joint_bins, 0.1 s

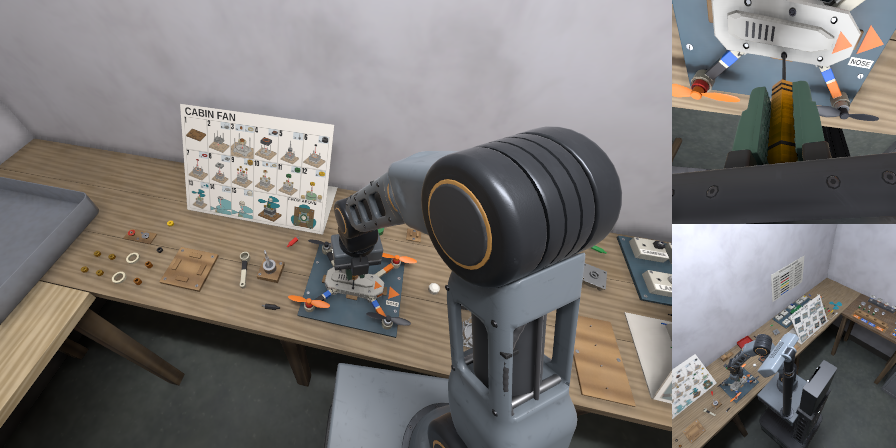R joints -31 21 124 0 35 14, 377 187 125, 0 0 -100, 29 -96 0, 17. Torso joints 527. Base. Head 8 52. Camera 14 177 748, 61 9 -79, 14 -99 0

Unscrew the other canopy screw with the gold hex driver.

128 128 128 128 128 88 0 128 128 128 128 128 128
